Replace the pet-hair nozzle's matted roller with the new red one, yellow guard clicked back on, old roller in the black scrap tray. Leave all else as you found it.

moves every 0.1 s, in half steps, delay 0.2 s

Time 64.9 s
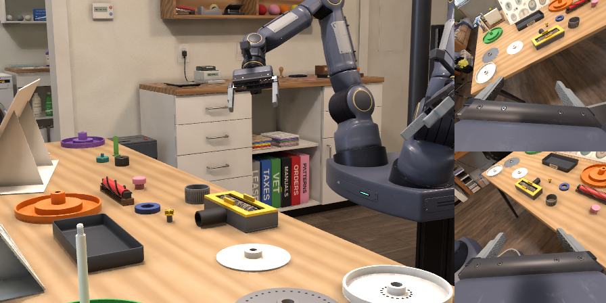C511 R515550658494566425403512519110e577477741 L596553564425558469491538592110e655480649

hold
B503501501
B512504504
R499500498 L499500498 B524507507
B536510511
B545514514
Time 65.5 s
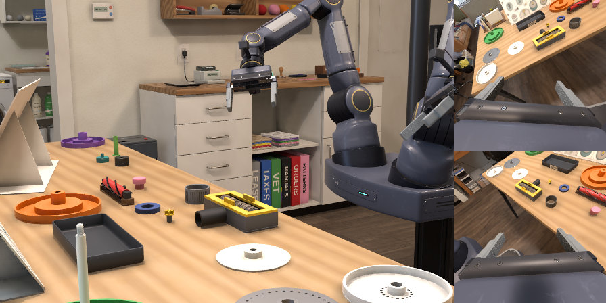C511 R512549654495566425402512518110e572477737 L594552561425558468490538592110e651480646

B552516517
B558518518
B561519519
B563520520
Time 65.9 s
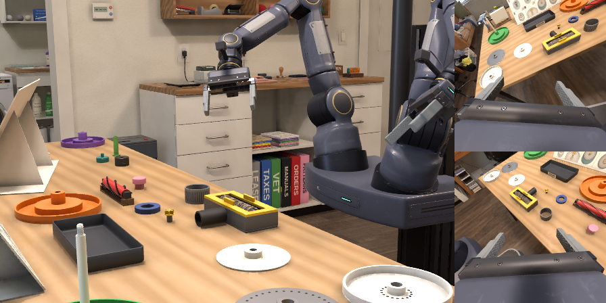C511 R495550634498566425402512513110e552477721 L581552545427558464485538591110e635480633

B560518519
B557517518
B549515515
B540512513
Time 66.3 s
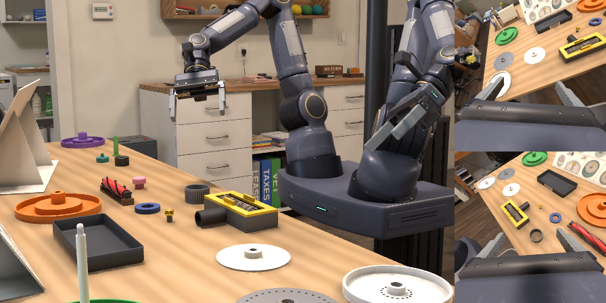C511 R476550610503566425401513507110e528477699 L567553526429559460480538591110e616480617

B530509510
B518506506
hold
hold
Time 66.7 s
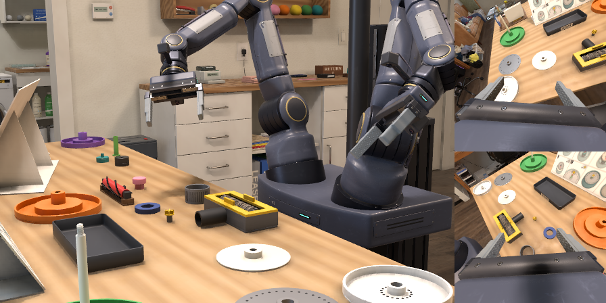C511 R467550597505566425401513504110e516477688 L560553515430559458478537590110e607480608

hold
hold
hold
hold
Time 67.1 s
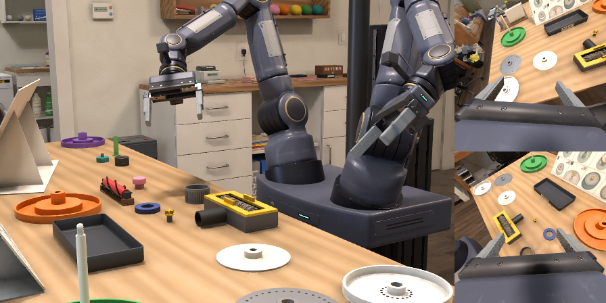C511 R467550597505566425401512504110e516477688 L560552516430558458478538590110e607480608

hold
R504502499500498500462 L494502505502506499488
R507504496498496501500 L483508511504512499500
R514508491498494501500 L470514520506522498500
R518512487498492501500 L458518528509532498500
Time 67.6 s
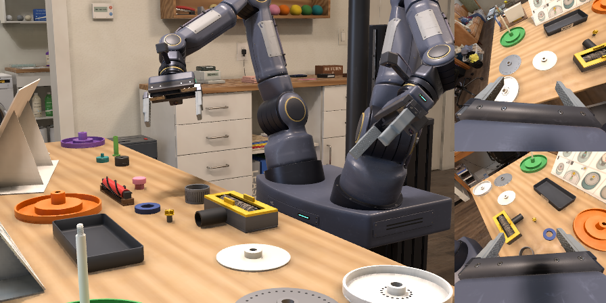C511 R467550597506566425401512503110e516477688 L559553516430559461480537591110e607479606

R526518484497488503500 L452520530510536497500
R530522480495484504500 L450522531512536495500
R532524479495482504500 L453520531512536495500
R533526477495482504500 L453520534512536495500
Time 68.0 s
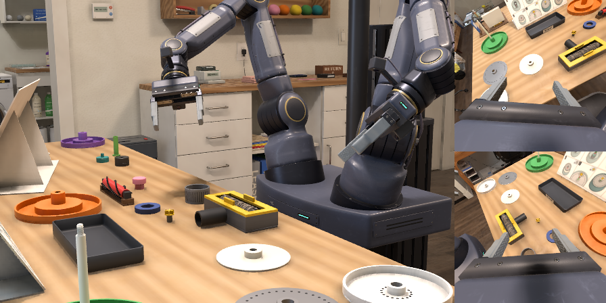C511 R472553594510565424401511496077e513477686 L550557522424563482502531595098e610477594

R534526479494482502500 L455520533510536497500
R536524480494482502500 L455520533510536497500
R534526479495482504500 L455520533510538497500
R536526478497482503500 L456520532510536497500
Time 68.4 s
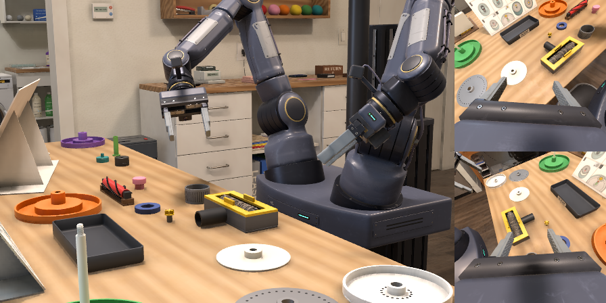C511 R479559589519562424402508482072e508478682 L540562529425566508529522593098e609475578

R534524479497480503500 L458520530510536497500
R534524479495480504500 L457520533510536497500
R534526479495482504500 L457518533512536495500
R534524482495484504500 L459518532512536495500
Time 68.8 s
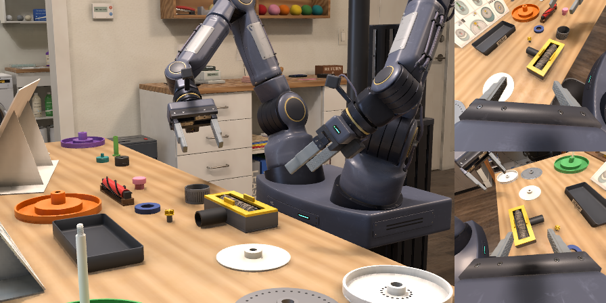C511 R486565584528560426405505468072e502480677 L530566535433566533554514583098e603475561

R531520484494484502500 L460518531510536497500
R527518485496486501500 L460518531510536497500
R521516488497490503500 L463516528510532497500
R519512492497492503500 L465514527509530498500
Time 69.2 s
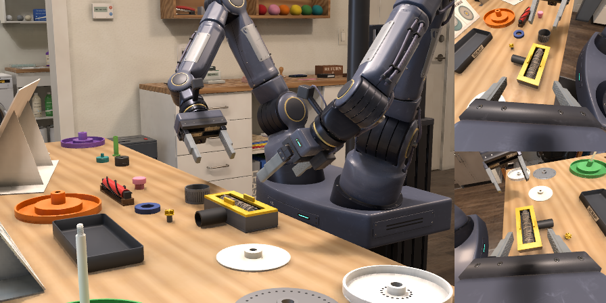C511 R493570580536558427410502457072e496482673 L521571542447565555575506566098e594479545

R513506497498494501500 L477510519506522498500
R507502499500496500500 L486506512503512497500
L495502507502506499500
hold
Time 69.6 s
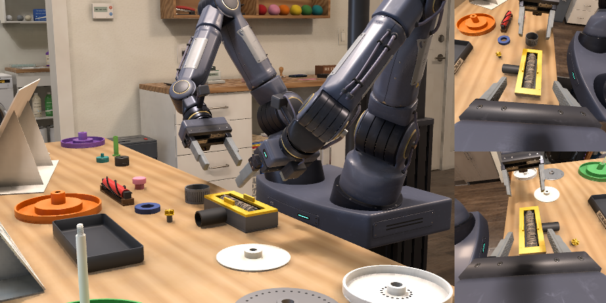C511 R496572578539558429412500452072e494483671 L514574546461562568586500550098e586483536

R501500502
hold
hold
hold
hold
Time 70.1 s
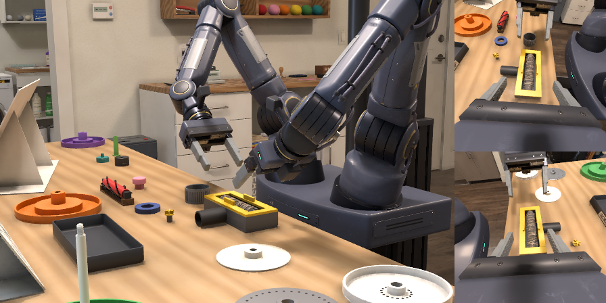C511 R496572578540558429413500451072e494483671 L514574547462562568587500549098e585483535

hold
hold
R501498502 L501498502
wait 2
R508504491 L498506507
R515514477 L496518514
R524528457 L488536523
R532538442 L482550531
R532536445 L482552531
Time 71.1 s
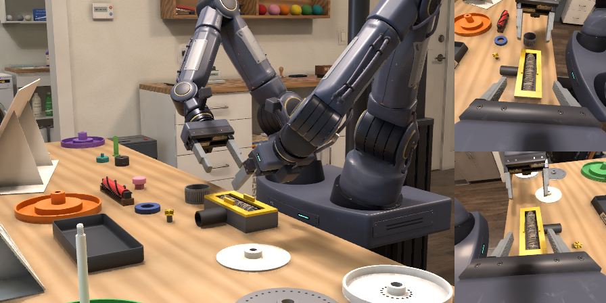C511 R498575574540558429413500451072e490485666 L513577548462562568587500549098e583485533

R525530455 L488548529
R518526472 L493538519
R510522487 L496528511
R503520497 L498522504
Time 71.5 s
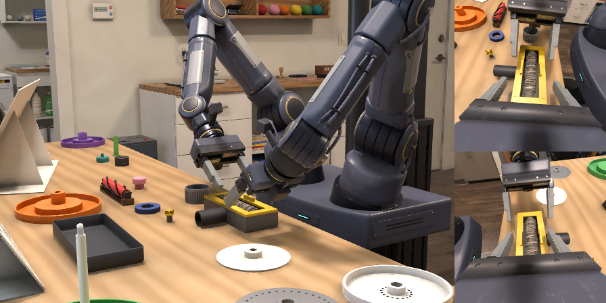C511 R504582563540558429413500451072e484491657 L509588554462562569587500549098e576489528

R501516502 L500518503
R501508502 L501510502
hold
hold
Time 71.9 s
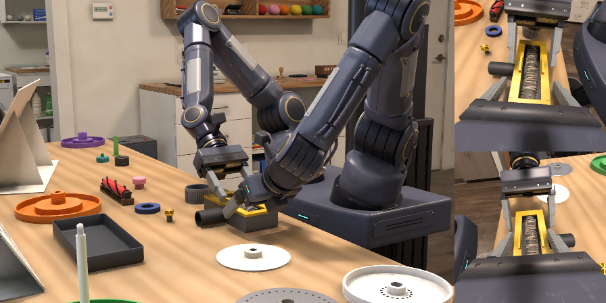C511 R505586562540558429413500451072e481494655 L508592555462562569587500549098e574492525

R500500503500498500460 L501498502498500501460
R500500503500498500460 L501498502498500501460
R501498502500500500460 L501498502500500500460
R503498500500500500460 L501500502500500500460
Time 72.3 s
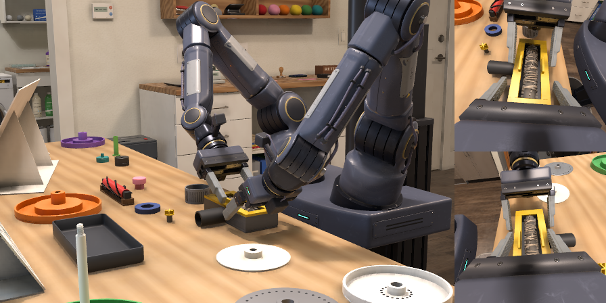C511 R505587562540558429413500451072e481494655 L508592555461562568587500549098e575491525

R501498502500500500460 L501500502500500500460
R501498502500500500490 L501500502500500500490
R501498502500500500490 L501500502500500500490
R501494502500500500490 L501500502500500500490
R501490502
R501486502
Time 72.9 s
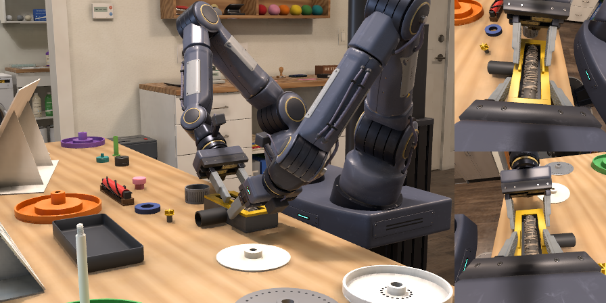C511 R505587562540558429413500451053e481494655 L508592555461562568587500549077e575491525

R501484502
R501484502
R500484503
hold
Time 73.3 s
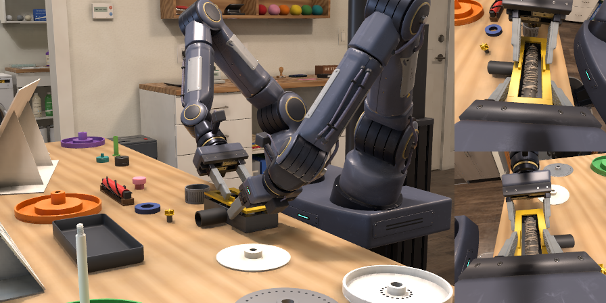C511 R505584562540558429413500451053e483491656 L509592555461562568587500549077e575491525

R501496502
hold
hold
hold
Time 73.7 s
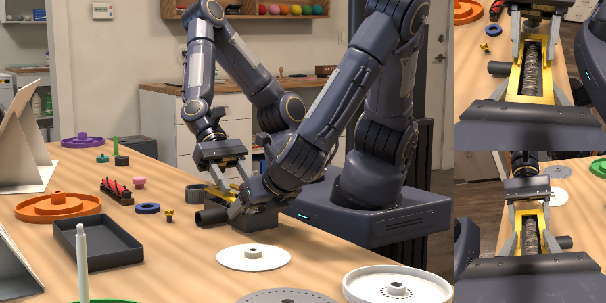C511 R505582562540558429413500451053e484491656 L508592555461562568587500549077e575491525

L500500503500500500515
hold
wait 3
L501498502
R496496508 L501494502
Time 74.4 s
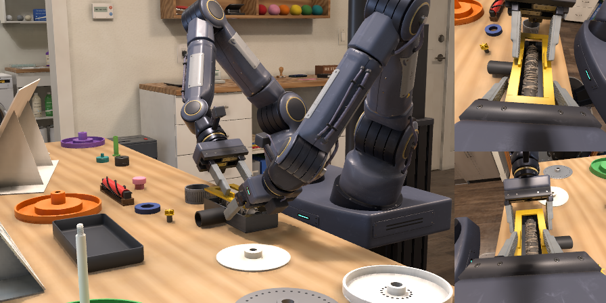C511 R505583562540558429413500451053e484491656 L508593555461562568587500549092e574492525

R491492521 L501490502
R481488542 L501480502
R471482568 L501468502499500498500
R468476587 L500462506
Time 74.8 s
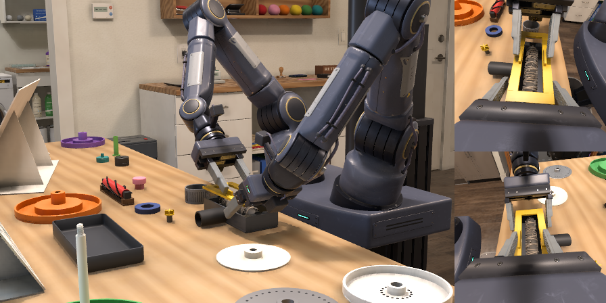C511 R502581566540558429413500451053e486489660 L508591555461562568587500549092e575490527

R475474594 L495464512497500500500
R484474597 L491472518497500500460
R488472601 L488480523497500500460
R493470597 L490488522499500498460
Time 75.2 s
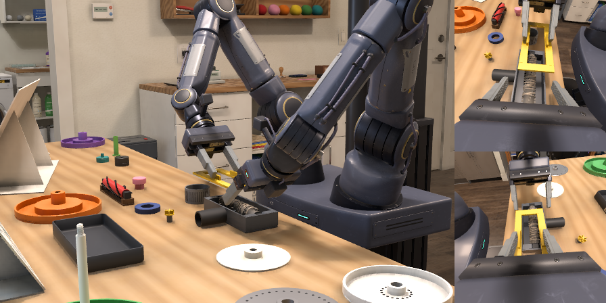C511 R497576585540558429413500451053e495483675 L507583557462564567587500549092e578486532

R493470600 L493492516
R495474593 L498496510500500500460
R497476586 L500498506500500500468
R497480571500500500500
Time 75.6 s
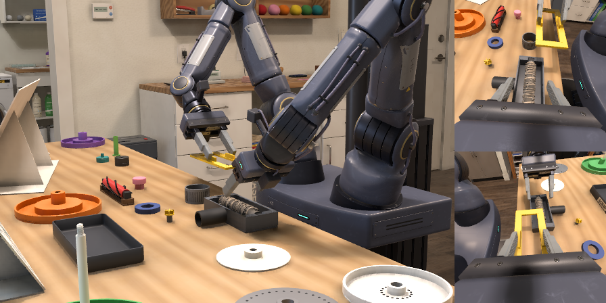C511 R494570606540558429413500451053e508479686 L505582560463564567587500549057e578485533

R497486547
R499492524
R501496510
hold
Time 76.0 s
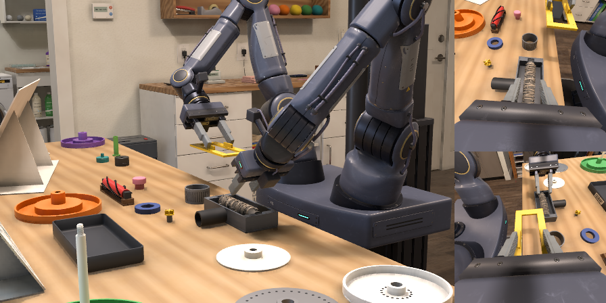C511 R494567617540558429413500451053e516477690 L505582561463564567587500549039e578485533

hold
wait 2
R501498502 L498506510
L494514518
L492526522
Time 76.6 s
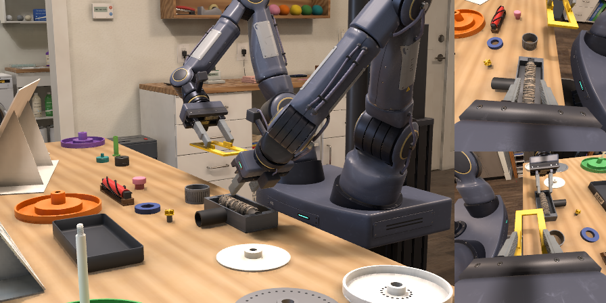C511 R494567617540558429413500451053e516477690 L505582561463564567587500549039e577486533

L493534519498500501500
L495536512
L500534506
L501530502e487522475
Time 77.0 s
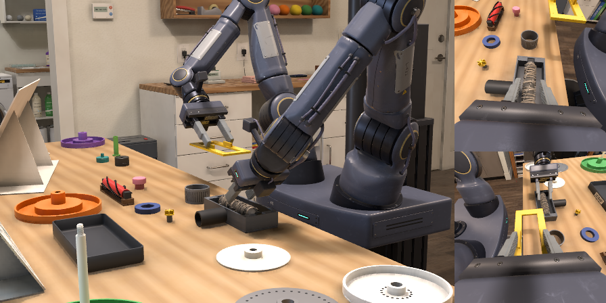C511 R494567617540558429413500451053e516477690 L503589565462564567587500549039e573489529

L503522500
L503512500
L503506500500500500461
hold
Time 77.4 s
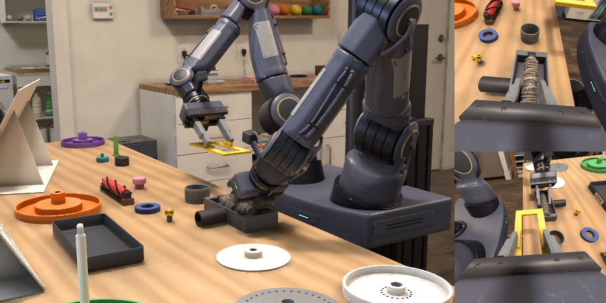C511 R494567617540558429413500451053e516477690 L503593565462564567587500549039e571492526

hold
hold
hold
L501498502
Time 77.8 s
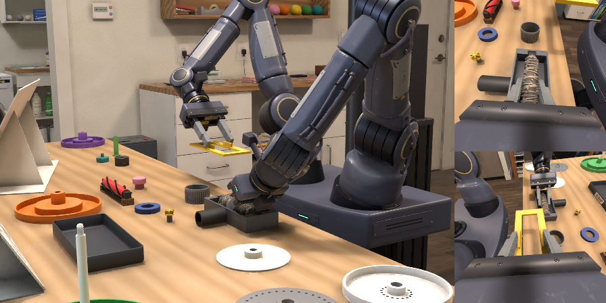C511 R494567617540558429413500451053e516477690 L503594565462564567587500549032e570492525

L501496502
L501484502
L501472502
L501460502
L499452498500498500500
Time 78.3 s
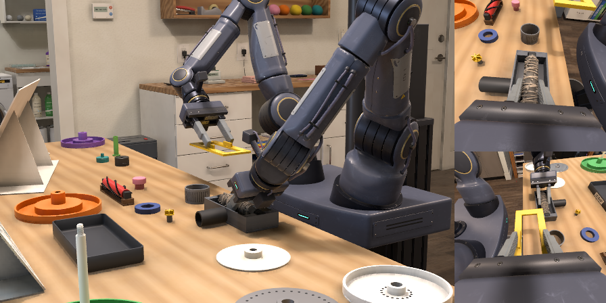C511 R494567617540558429413500451053e516477690 L503591565462564567587500549032e572491527

L488446492500496500500
L476446484500492500500
L451460470500490500500
L433478457501490502500
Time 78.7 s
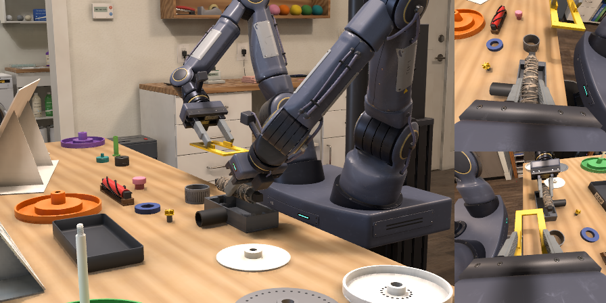C511 R494567617540558429413500451053e516477690 L501581563461565565586500552032e577485533

L421492449501492502500
L418496446498490501500
L415498446498488501500
L415498446498488501500
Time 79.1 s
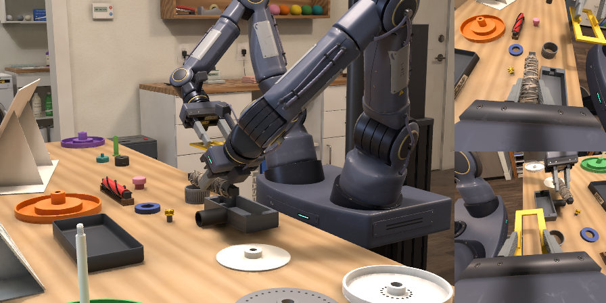C511 R494567617540558429413500451053e516477690 L484578553456564563582500557032e568489530

L414498444500490500500
L412498446501490502500
L415500446500488503500
L415500446498488501500
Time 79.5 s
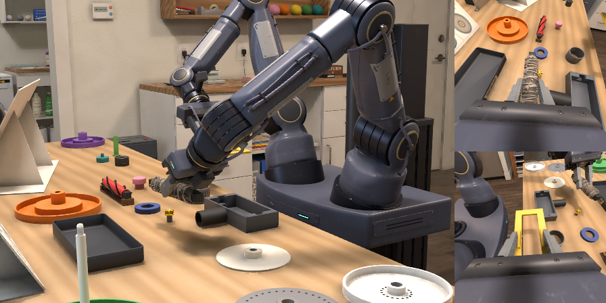C511 R494567617540558429413500451053e516477690 L465578541452564560577499563032e556497526

L414502444498488501500
L415508446500490500500
L423514449500490500500
L431516456500490503500
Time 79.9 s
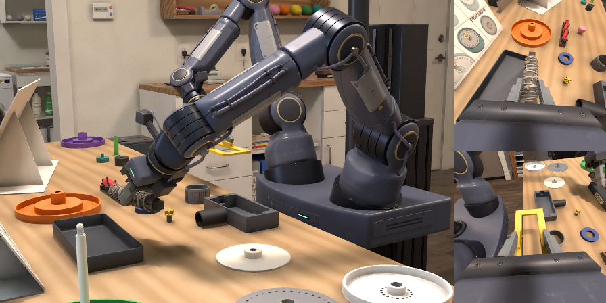C511 R494567617540558429413500451053e516477690 L447579529447564555572500569032e543507524

L453512469500492503500
L473508483
L489502493
hold
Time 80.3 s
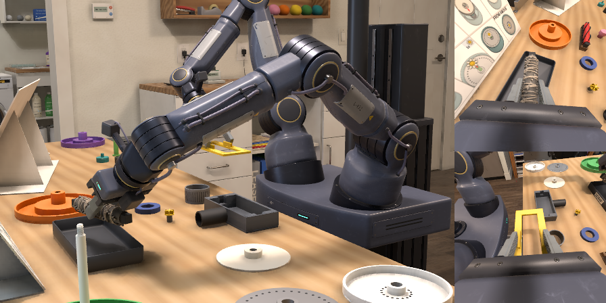C511 R494567617540558429413500451053e516477690 L436582522444564553569500572032e535517523

L502498499
hold
hold
hold
L500510503
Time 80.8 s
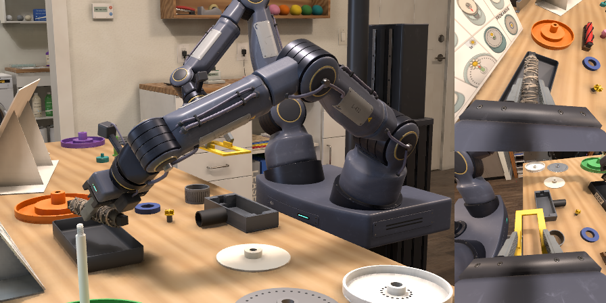C511 R494567617540558429413500451053e516477690 L436582521444564553569500573032e534518523

L498522504
L497536505
L497542505
L498538504
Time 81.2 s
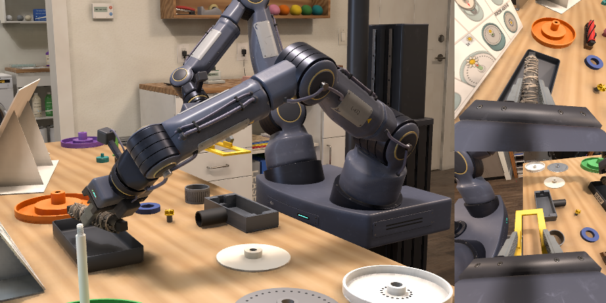C511 R494567617540558429413500451053e516477690 L435587522444564553569500573032e533520523

L500526503
L501518502
L501514502499500498522
L502508499
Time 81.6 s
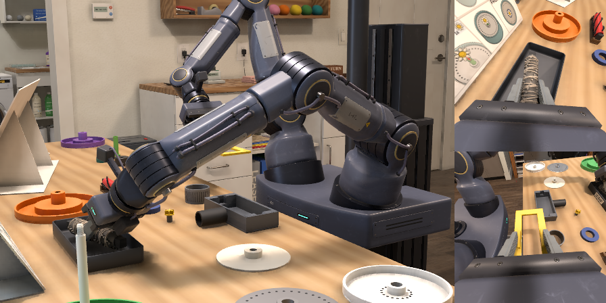C511 R494567617540558429413500451053e516477690 L434594522444564553569500573032e532524522

hold
L503498500
hold
hold
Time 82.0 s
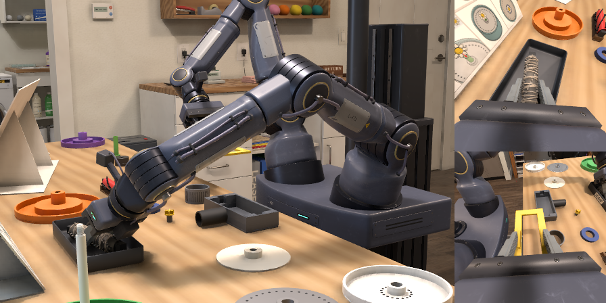C511 R494567617540558429413500451053e516477690 L434595522445565553569500573048e531524522

hold
hold
hold
hold
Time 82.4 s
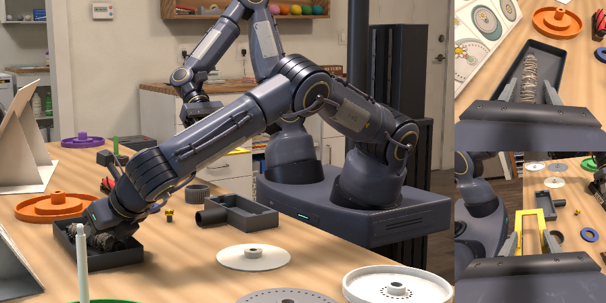C511 R494567617540558429413500451053e516477690 L434595522445565552569500573054e531524522

L501480502
L501460502
L502436512501504502500
L502428524501508502504
L500438550501510502500
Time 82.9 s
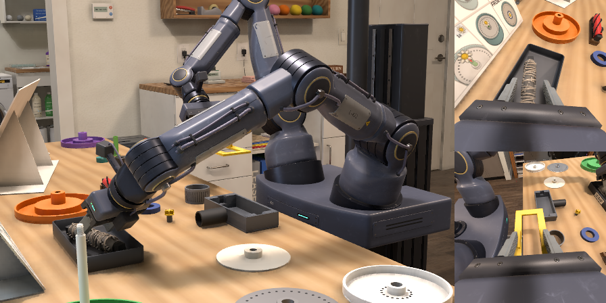C511 R494567617540558429413500451053e516477690 L434587523445564553569500572054e533520523

L501456575501510502500
L500480597501510502500
L499492608501510502500
L497500612501510502500
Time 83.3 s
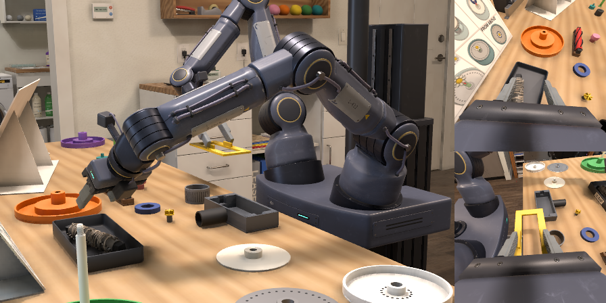C511 R494567617540558429413500451053e516477690 L434578537448563558574500567058e534512528

L497500612501510502500
L500500612503510500500
L500498612503510500500
L500498612501510502500
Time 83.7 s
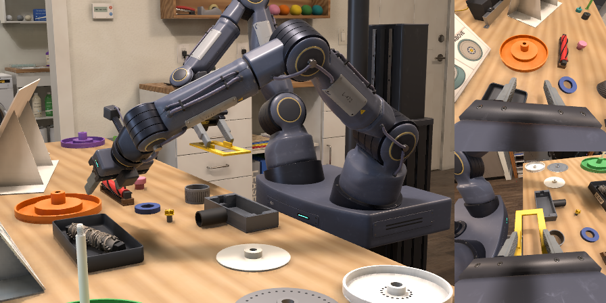C511 R494567617540558429413500451053e516477690 L433578561452562562579500561058e531508535

L500500612501510502500
L500500609501510502500
L499500611501510502500
L499498605501510502500
